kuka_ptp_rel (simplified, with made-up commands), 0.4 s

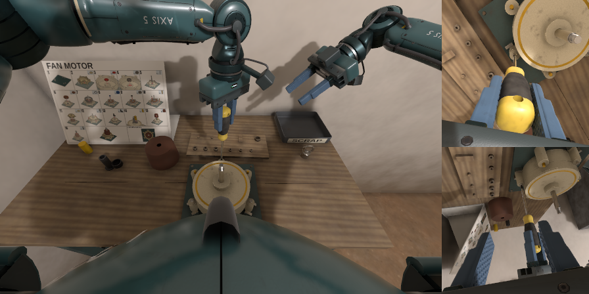R joints 100 49 -97 72 -35 87 97, 507 -205 255, -20 72 -66, -97 -26 1, 52. L joints 111 11 -101 88 -67 86 -62, 432 -8 218, -4 2 -100, -70 71 4, 31. Torso joints 385. Base. Head 0 49. Camera 107 0 491, 66 0 -75, 0 -100 0

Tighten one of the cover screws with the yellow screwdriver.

R: PTP_REL {A1 -0.03, A2 -0.01, A3 -0.01, A4 -0.07, A5 0.01, A6 0.03, A7 -0.06}
L: PTP_REL {A1 -2.18, A2 0.10, A3 2.74, A4 0.46, A5 -2.66, A6 2.43, A7 -23.49}
L: GRIP(0.3)
